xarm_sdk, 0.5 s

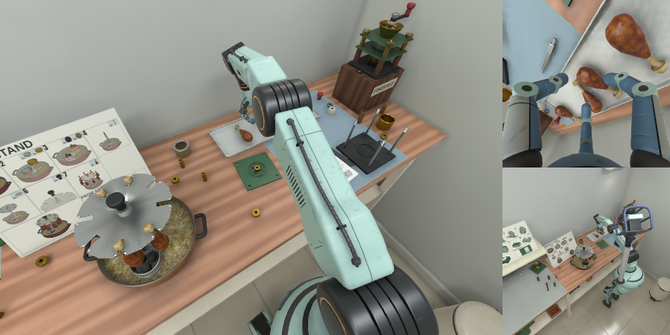R 619 -244 80, -17 -31 -94, 98 9 -20, 62, tips 0 -39 147, 34 19 146, -34 19 147. Base. Head -32 52. Camera 36 170 670, 52 -33 -79, -53 -85 0
arm.set_servo_cartesian([619.3, -244.4, 80.0, -167.7, 16.7, 98.6])
arm.set_gripper_position(370)
arm.move_thumb(0.0, -39.1, 146.9)
arm.move_index(33.7, 19.1, 146.4)
arm.move_middle(-33.7, 19.4, 146.7)
base.move(0.0, 0.0, 0.0)
head.move(-32.0, 51.9)

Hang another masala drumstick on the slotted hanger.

arm.set_servo_cartesian([618.1, -249.4, 74.8, -167.7, 16.7, 99.4])
arm.set_gripper_position(371)
arm.move_thumb(0.0, -39.2, 146.9)
arm.move_index(33.8, 19.0, 146.4)
arm.move_middle(-33.8, 19.4, 146.7)
base.move(0.0, 0.2, 0.0)
